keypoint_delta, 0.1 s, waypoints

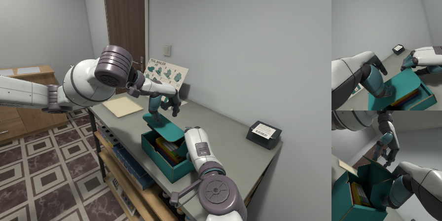R 108 367 432, 5 62 78, -14 -77 62, 22, tips 21 28 153, 22 87 155, 9 54 91. L 21 290 482, 20 97 13, -81 24 -54, 26, tips 21 -26 154, 22 -90 155, 9 -54 93. Base. Camera 509, 3 48 88, 100 -5 0

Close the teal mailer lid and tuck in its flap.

R499500500501497502503504497t500501500i500499500m500500500 L498509496501500500501500500t501501500i500500500m500500500 B500500500
